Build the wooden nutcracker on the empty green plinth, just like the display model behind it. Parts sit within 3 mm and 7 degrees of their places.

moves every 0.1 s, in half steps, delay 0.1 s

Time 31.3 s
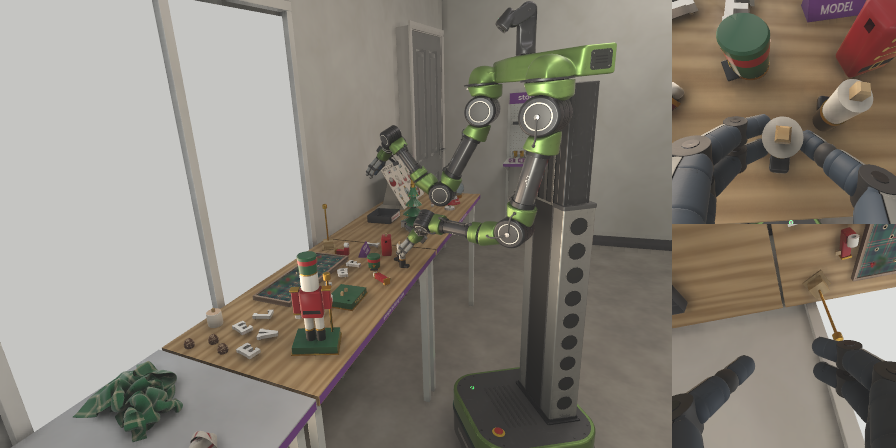C517 R534597753447581526448493415048t500467645i512531646m488532646e606613695 L556670671449579535556500583021t500519645i512481646m488481647e637621578

L497462492
L482442479
L465432459498498500500
L440428435496496501500
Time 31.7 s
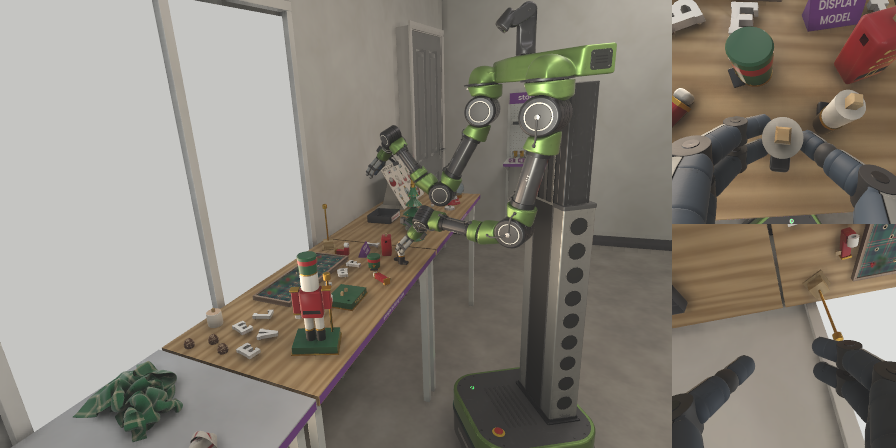C517 R534597753447581526448493415048t500467645i512531646m488532646e606613695 L554664670449579535556500583021t500519645i512481646m488481647e637621578

L421428414496494499500
L406438398496492499500
L396448390496492501500
L393464384496492501500
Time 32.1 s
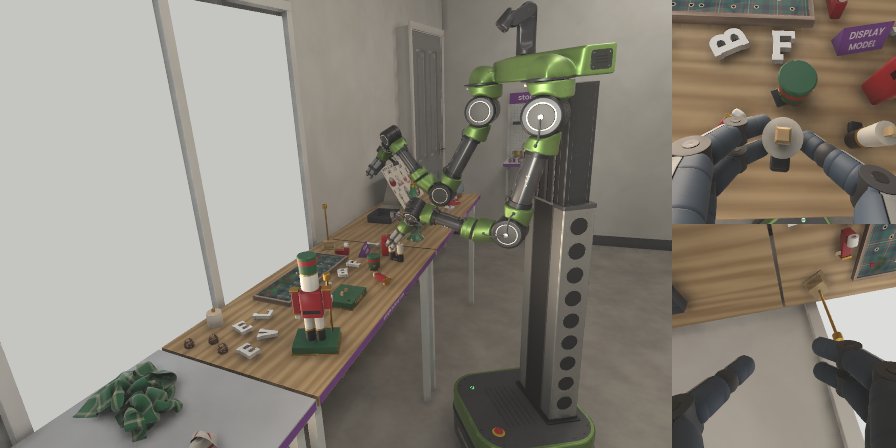C517 R534597753447581526448493415048t500467645i512531646m488532646e606613695 L542654657448580532554501584021t500519645i512481646m488481647e634620577

L391474382496492501500
L391484380498492500500
L389492381498490500500
L388498379
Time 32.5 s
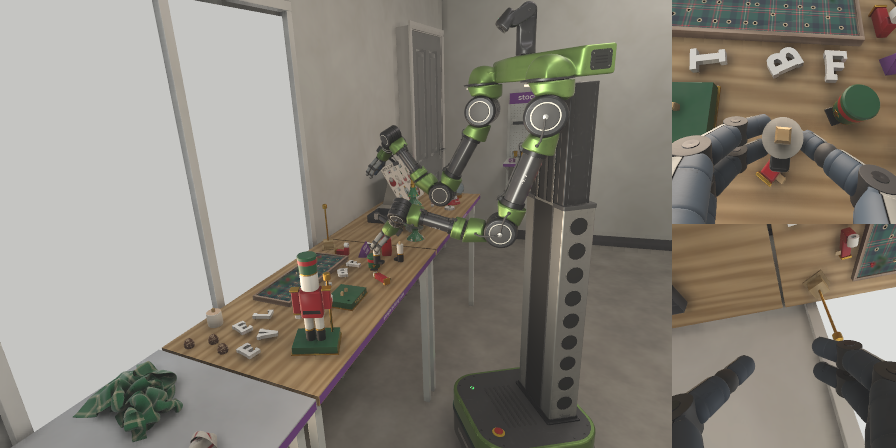C517 R534597753447581526448493415048t500467645i512531646m488532646e606613695 L525650639447580529551502586021t500519645i512481646m488481647e626618576

L388502379500492500500
L388506379500492502500
L391510380502492502500
L396514386502492502500
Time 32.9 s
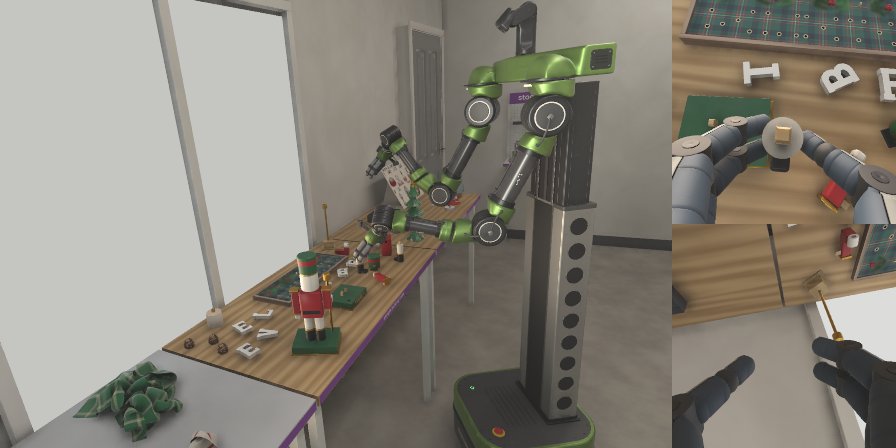C517 R534597753447581526448493415048t500467645i512531646m488532646e606613695 L507651621446580527547502588021t500519645i512481646m488481647e614615573

L405520394
L425528417
L450536442500498502500
L474528466
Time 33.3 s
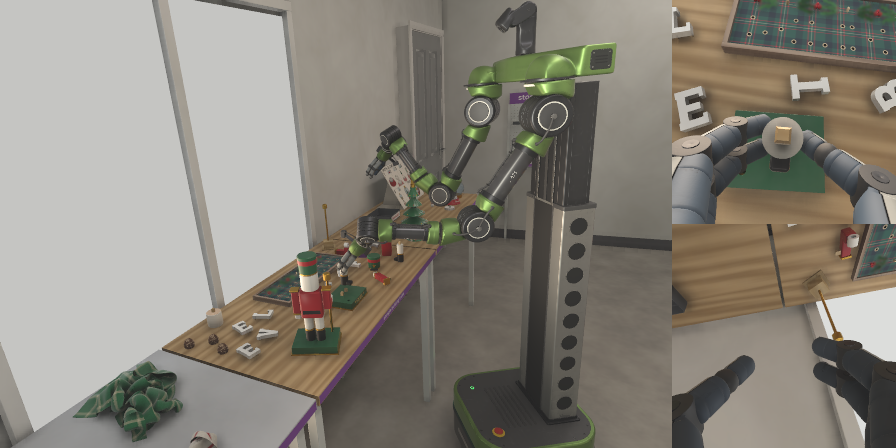C517 R534597753447581526448493415048t500467645i512531646m488532646e606613695 L491655604445579526544501590021t500519645i512481646m488481647e600608568

L489516484
hold
L502500498
hold
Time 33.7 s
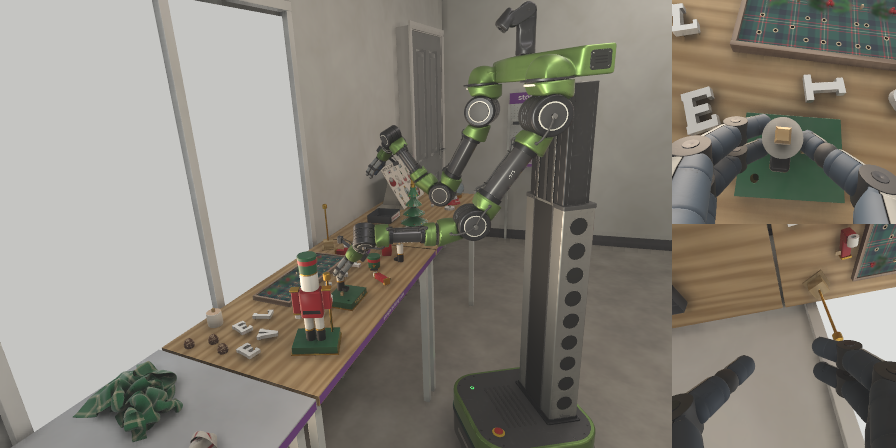C517 R534597753447581526448493415048t500467645i512531646m488532646e606613695 L489658603445579526544502590021t500519645i512481646m488481647e599607567

hold
L502500500500498498500
L504502499498498498500
L504506499497498496500
L504508499498498498500
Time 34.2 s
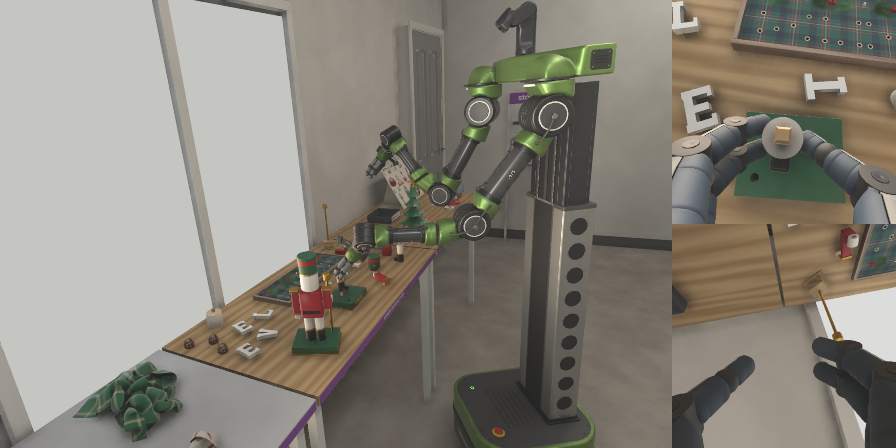C517 R534597753447581526448493415048t500467645i512531646m488532646e606613695 L489658603445580525543502590021t500519645i512481646m488481647e599607568

L504512497
L504512497
L504514497
L502514498
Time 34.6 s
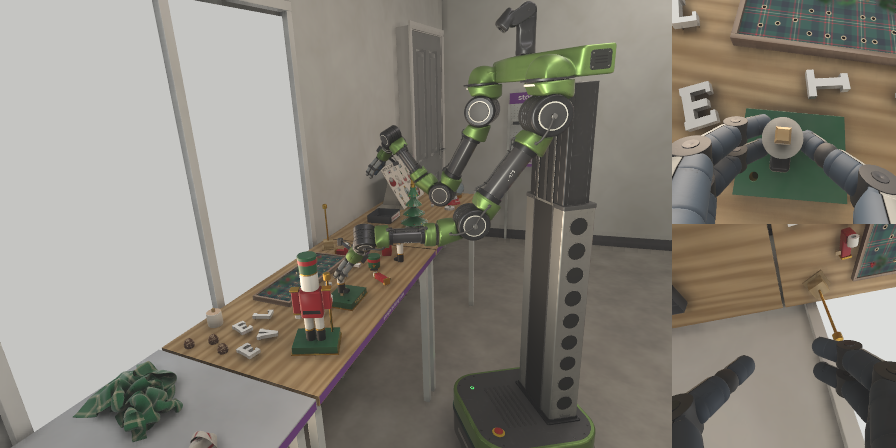C517 R534597753447581526448493415048t500467645i512531646m488532646e606613695 L490660602445580524543502590021t500519645i512481646m488481647e599607568

L502514498
L502514500
L502514500
L504512499
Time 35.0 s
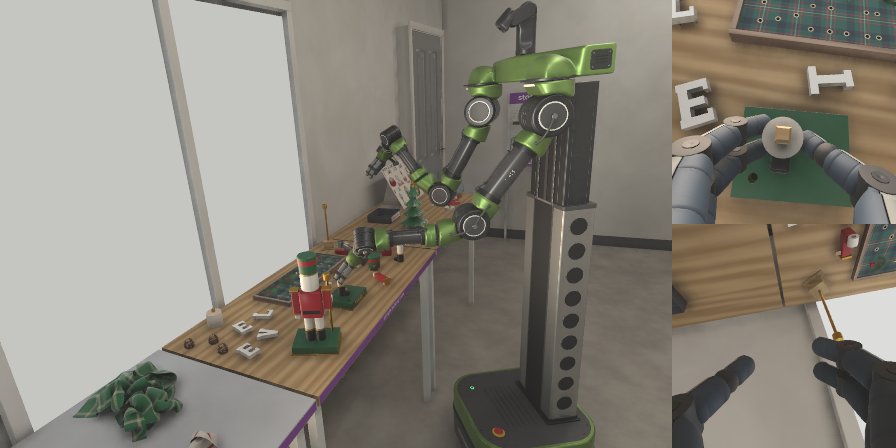C517 R534597753447581526448493415048t500467645i512531646m488532646e606613695 L489663603445580524543502590021t500519645i512481646m488481647e598606568

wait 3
Lt500495499i500505499m500506498
Lt500498500i500502500m500502500
Lt500501500i500499500m500499500
Lt500502500i500498500m500498500
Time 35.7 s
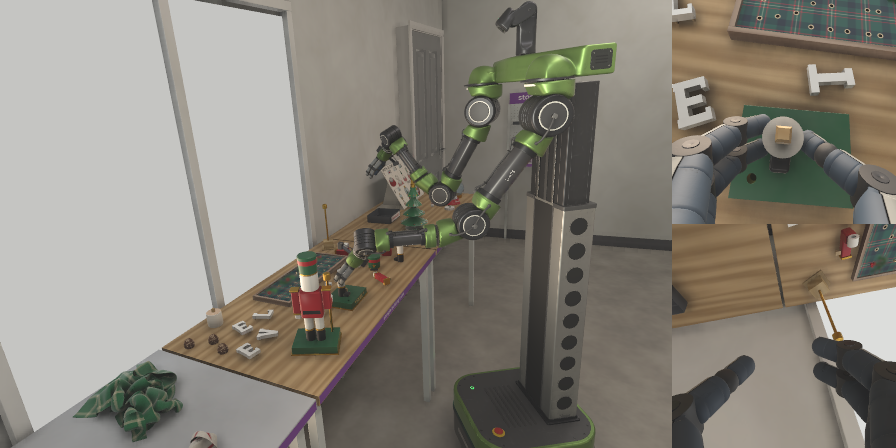C517 R534597753447581526448493415048t500467645i512531646m488532646e606613695 L490664603445580524543502590023t500520645i512481647m488480647e598606568

Lt500503500i500496500m500496500
Lt500504500i500496500m500495500
Lt500508500i500492500m500492500
hold
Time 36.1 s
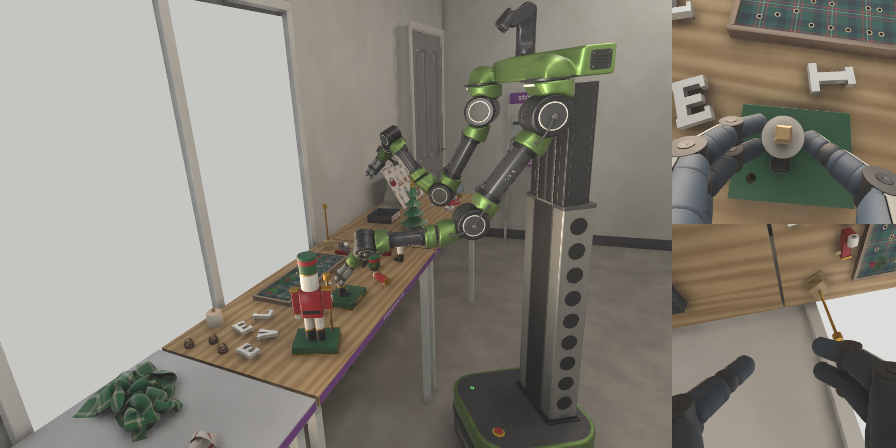C517 R534597753447581526448493415048t500467645i512531646m488532646e606613695 L490664603445580524543502590030t500524645i512477647m488476647e598606568

hold
L502498498
Lt500501500
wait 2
R507514479505494491500 L513484494
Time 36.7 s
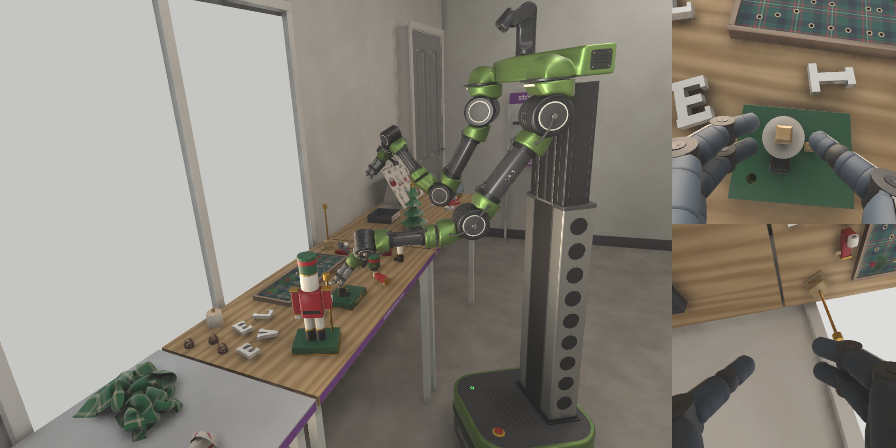C517 R534597753447581526448493415048t500467645i512531646m488532646e606613695 L490664602445580524543502590041t500530645i512471647m488471647e598606568

R511534456511486482500 L524468488
R518562424519476466500 L547456476500496500500
R524580401525466453500 L569448464500492498500
R527596384529458444500 L595446450500486498500
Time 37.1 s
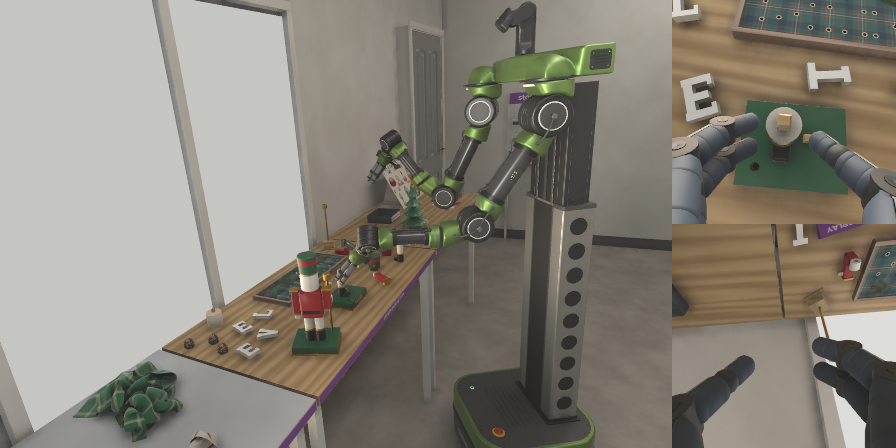C517 R536603746454585527454503411048t500467645i512531646m488532646e609615691 L493660601445580523542502591042t500530645i512471647m488471647e602609567

R530604375532454438500 L617446436500480498500
R532606375531452434500 L632446427500472498500
R534606377529452430500 L637446424502468498500
R533604381520452428500 L639446424502464498500
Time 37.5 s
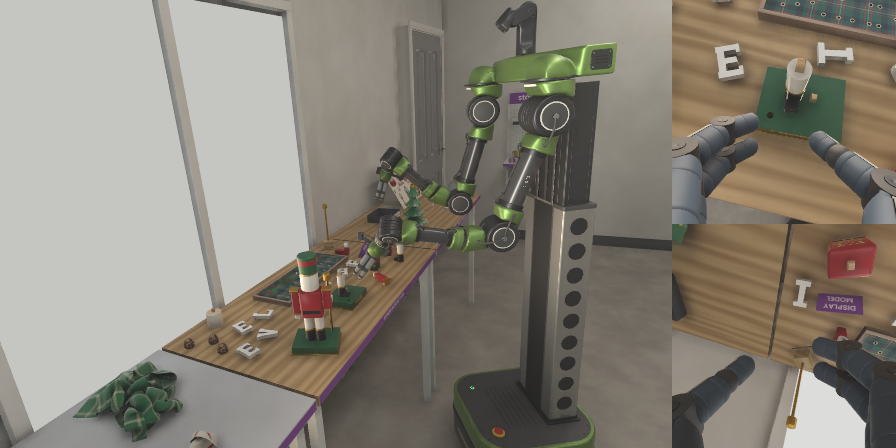C517 R541621725480592534487532406048t500467645i512531646m488532646e623621677 L513650589443581516529502596042t500530645i512471647m488471647e625619564

R531604381512452425500 L639446424502462498500
R531604381502454425500 L641446424501460496500
R533606381489454425500 L639446424501460496500
R534606379476456431500 L638446426502464498500
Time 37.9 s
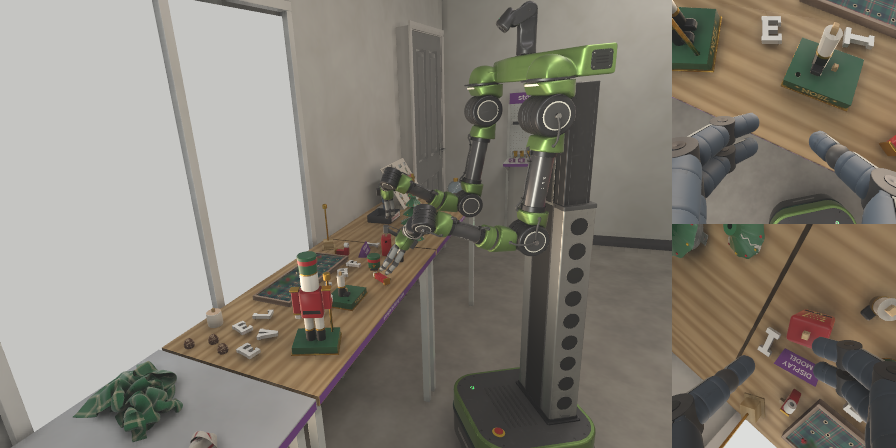C517 R546636708505593537521535409048t500467645i512531646m488532646e627622674 L532643579442582506512501599042t500530645i512471647m488471647e642622564

R533602383467460439500 L630450429502468498500
R529586396464466453500 L613456438500474498500
R525568417466474465500 L591466450500480498500
R517542446476484480500 L559478468
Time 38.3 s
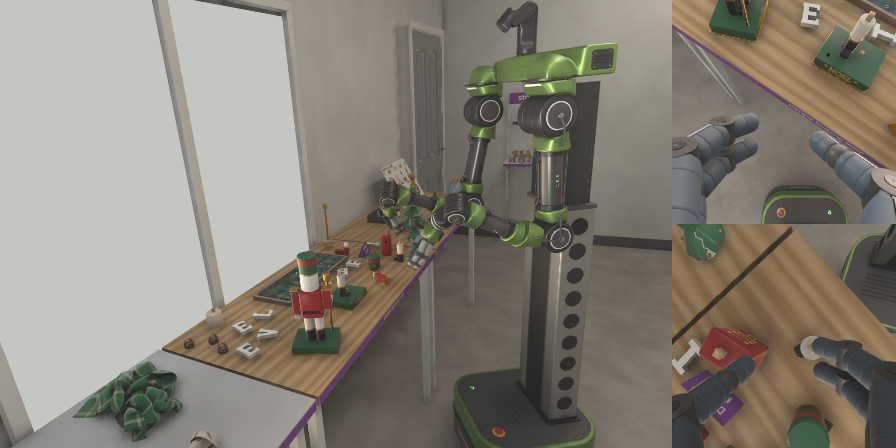C517 R551652689530592525549507413048t500467645i512531646m488532646e627621672 L553635567443582497494500600042t500530645i512471647m488471647e664622567

R509522472 L532488483500492500500
hold
hold
R502500498498500500500
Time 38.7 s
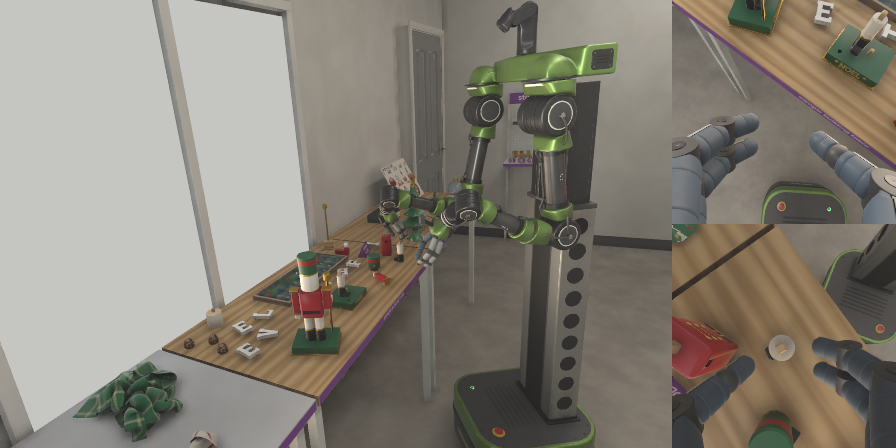C517 R553655685534592521552500415048t500467645i512531646m488532646e626621672 L557634565443582495491500600042t500530645i512471647m488471647e667621568

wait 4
R502500502 L502498502
R501500504
hold
hold
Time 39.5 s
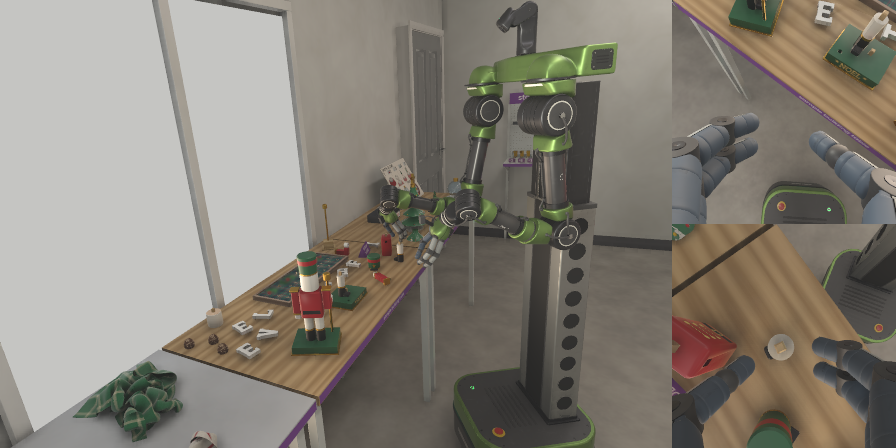C517 R552655685534592520552500415048t500467645i512531646m488532646e627622672 L557634565443582495491500600042t500530645i512471647m488471647e667621568

hold
R502500500
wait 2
R507520503
R509542507
R514560510
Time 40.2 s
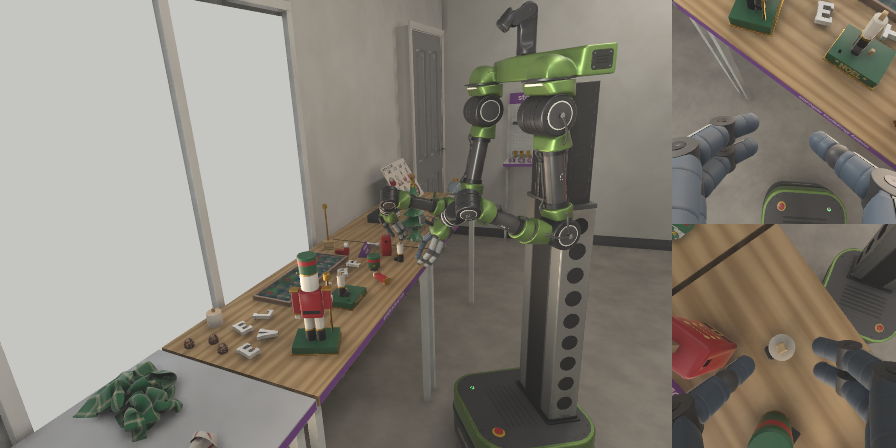C517 R553657686534592520552500415048t500467645i512531646m488532646e627622672 L557633565443582495491500600042t500530645i512471647m488471647e668621568

R514564510
R513556508
R511546506
R509528503
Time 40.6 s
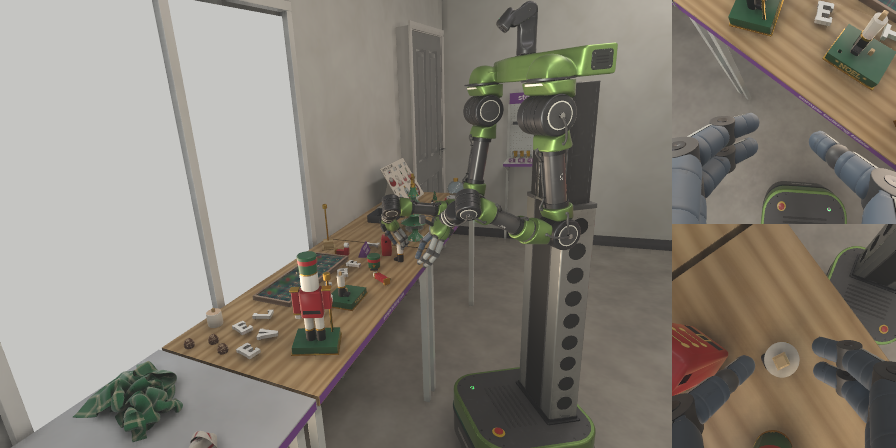C517 R554666687534592520552499415048t500467645i512531646m488532646e630622673 L557633565443582495491500600042t500530645i512471647m488471647e668621568

R504516501
hold
Rt500504500i500496500m500496500
Rt500512500i500488500m500488500
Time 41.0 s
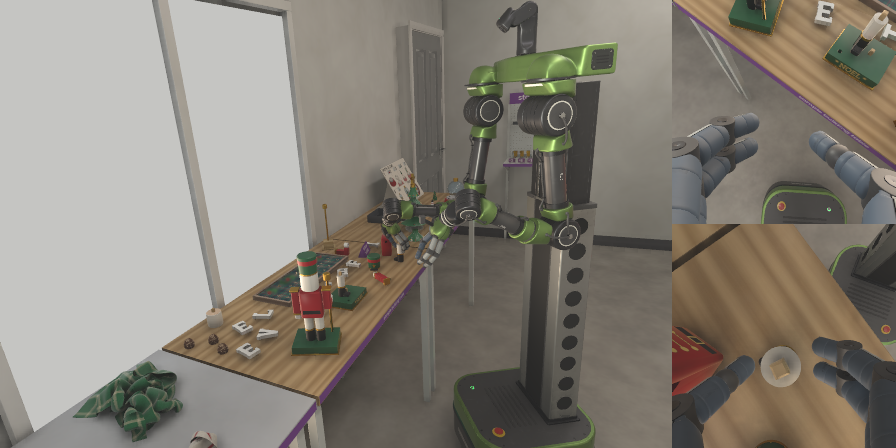C517 R555669687534592520552500415047t500467645i512531647m488532646e631622673 L557633565443582495491500600042t500530645i512471647m488471647e667621568

Rt500512500
Rt500512500i500488500m500488500
Rt500512500i500488500m500488500
Rt500502499i500498499m500498499
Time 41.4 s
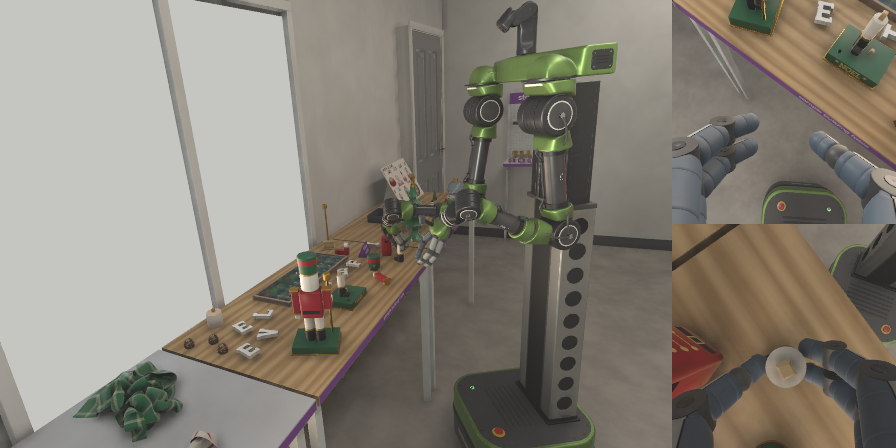C517 R555669687534592520552500415022t500480646i512519647m488519647e631622673 L557633565443582495491500600042t500530645i512471647m488471647e667621568

Rt500504498i500497499m500497499
Rt500508496i500496497m500495497
Ri500495498
Rt500509497i500494498m500493498
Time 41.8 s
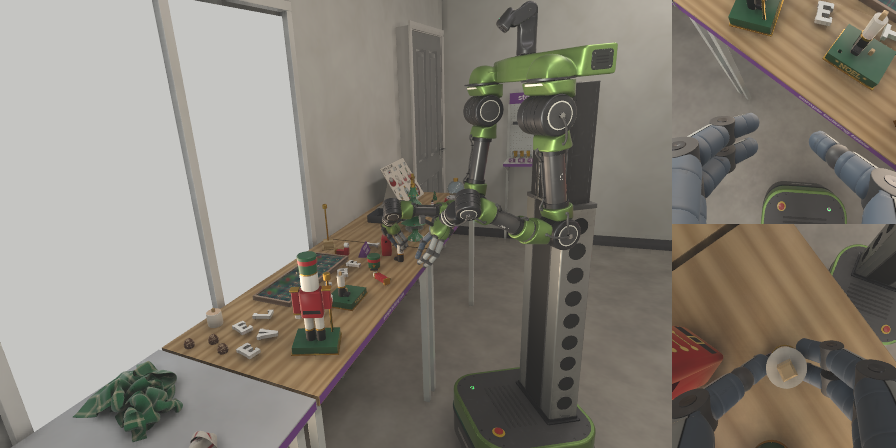C517 R555669687534592520552500415021t500481645i512518646m488519646e631622673 L557633565443582495491500600042t500530645i512471647m488471647e667621568

hold
hold
R502478500500502502500t500508498
R501458496498504502500
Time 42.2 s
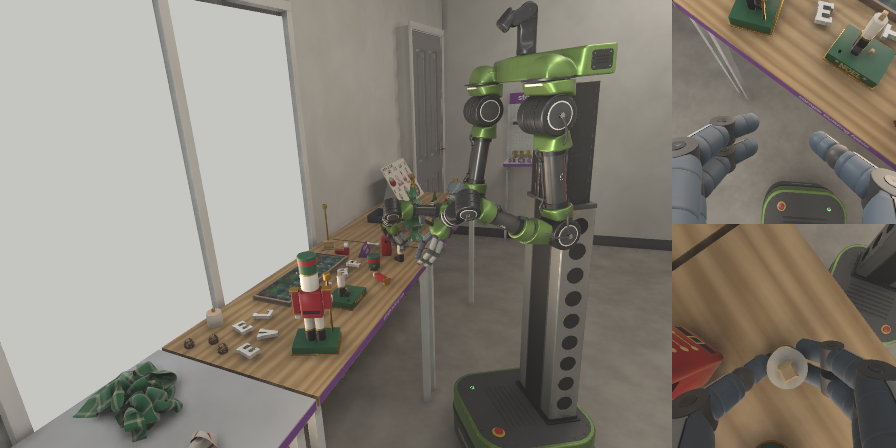C517 R555669687534592520552500415021t500481645i512518646m488519646e631622673 L557633565443582495491500600042t500530645i512471647m488471647e667621568

R497436480489514510500
R489426461479526520500
R480432439467538532500
R473444423460548539500
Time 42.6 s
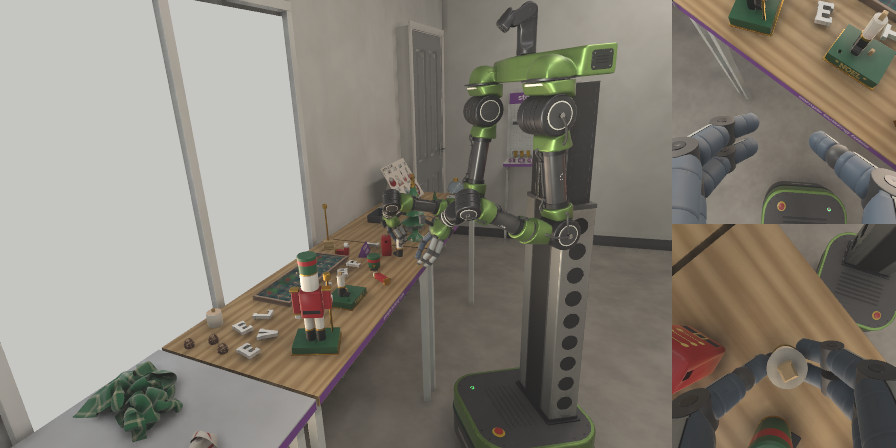C517 R554660683529595512545497411021t500481645i512518646m488519647e630622673 L557633565443582495491500600042t500530645i512471647m488471647e667621568

R463464413454554542500
R454482410454560542500
R446494410452564539500
R443502414453566534500
